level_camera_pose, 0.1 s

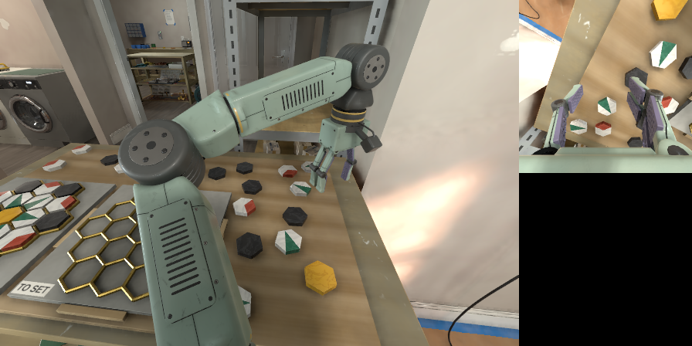R 177 300 412, 0 100 1, -92 1 -40, 74. Base. Head 8 35. Camera 432, 0 57 82, 100 0 0
R544575353500600501408501460074 B500500500 E500500

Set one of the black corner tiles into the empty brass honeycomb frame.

R544575353500600501408501460110
